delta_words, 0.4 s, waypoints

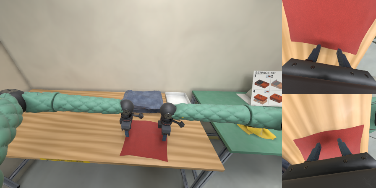R 146 598 429, 1 100 0, -13 1 -99, 55. L -84 598 457, -1 100 0, -13 0 -99, 53. Base. Head 3 33. Camera 1455, 0 55 83, 100 0 0

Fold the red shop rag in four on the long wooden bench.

R right 5 down 45 away 4 tipnear 1 tipleft 1 L right 4 down 45 away 5 tipright 1 B500500500
